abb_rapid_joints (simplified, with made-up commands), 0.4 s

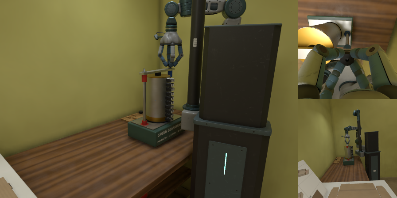R joints -30 -77 -12 109 0 83 167, 127 340 372, 0 0 -100, 51 -86 0, 24, tips 0 -22 157, 22 0 157, 0 21 157, -21 0 157. Torso joints 578. Base. Camera -922 -41 478, 87 42 -26, 43 -90 0
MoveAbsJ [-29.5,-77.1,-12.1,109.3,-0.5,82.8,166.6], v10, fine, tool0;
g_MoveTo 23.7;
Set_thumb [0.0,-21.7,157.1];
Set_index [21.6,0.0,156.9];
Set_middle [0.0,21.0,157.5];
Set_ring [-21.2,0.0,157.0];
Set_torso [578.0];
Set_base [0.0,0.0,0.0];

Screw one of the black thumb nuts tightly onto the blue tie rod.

MoveAbsJ [-28.4,-78.1,-11.4,108.3,-1.0,83.0,137.2], v20, fine, tool0;
g_MoveTo 33.8;
Set_thumb [0.0,-27.9,157.4];
Set_index [27.9,0.0,157.2];
Set_middle [0.0,26.9,157.7];
Set_ring [-27.3,0.0,157.3];
